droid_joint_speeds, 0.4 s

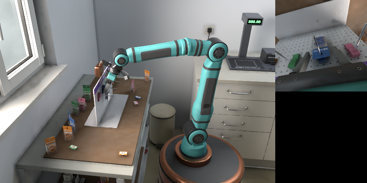R joints -21 -11 107 -7 59 17, 607 180 1013, 42 5 -91, -10 99 0, 70. Camera 76 1535 1768, 21 -85 -48, -97 -24 -1

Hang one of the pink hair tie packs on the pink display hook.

[0.00, -0.02, -0.04, 0.00, 0.06, 0.00, 0.37]
